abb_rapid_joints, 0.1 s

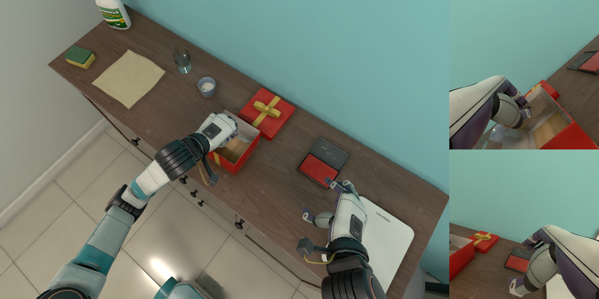R joints 92 49 -63 123 53 -70 84, 582 -62 984, 24 49 -84, 97 -6 24, 70, tips 15 5 122, 21 90 123, 4 90 123, -13 90 119, -28 91 104. L joints 47 29 -12 123 21 -89 22, 618 212 906, 42 0 -91, -91 6 -42, 0, tips 15 -43 122, 21 -54 121, 4 -53 122, -12 -51 119, -28 -52 107. Torso joints 230. Camera 376 10 1552, 27 27 -92, 62 -78 -5
T_ROB_R: MoveAbsJ [92.2,49.2,-63.2,122.8,53.4,-69.6,84.2], vmax, fine, tool0;
T_ROB_R: g_MoveTo 69.8;
T_ROB_R: Set_thumb [14.5,5.2,122.4];
T_ROB_R: Set_index [21.1,89.8,122.6];
T_ROB_R: Set_middle [4.0,90.0,123.0];
T_ROB_R: Set_ring [-12.5,90.4,119.4];
T_ROB_R: Set_little [-27.5,90.7,103.6];
T_ROB_L: MoveAbsJ [46.5,29.1,-12.3,123.2,21.2,-88.7,22.2], vmax, fine, tool0;
T_ROB_L: g_MoveTo 0.0;
T_ROB_L: Set_thumb [15.4,-42.7,121.8];
T_ROB_L: Set_index [20.8,-54.1,120.9];
T_ROB_L: Set_middle [3.9,-52.9,122.1];
T_ROB_L: Set_ring [-11.8,-51.2,119.1];
T_ROB_L: Set_little [-28.1,-52.3,106.7];
Set_torso [230.1];

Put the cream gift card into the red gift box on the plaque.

T_ROB_R: g_MoveTo 69.9;
T_ROB_R: Set_thumb [14.6,4.5,122.4];
T_ROB_R: Set_index [21.0,90.1,123.3];
T_ROB_R: Set_middle [4.0,90.2,123.0];
T_ROB_R: Set_ring [-12.5,90.6,119.4];
T_ROB_R: Set_little [-27.6,90.9,103.8];
T_ROB_L: MoveAbsJ [44.5,29.5,-12.6,121.4,22.5,-86.9,20.8], vmax, fine, tool0;
T_ROB_L: Set_thumb [16.4,-51.7,117.8];
T_ROB_L: Set_index [20.9,-49.1,118.9];
T_ROB_L: Set_middle [3.9,-49.3,120.9];
T_ROB_L: Set_ring [-11.7,-50.7,118.9];
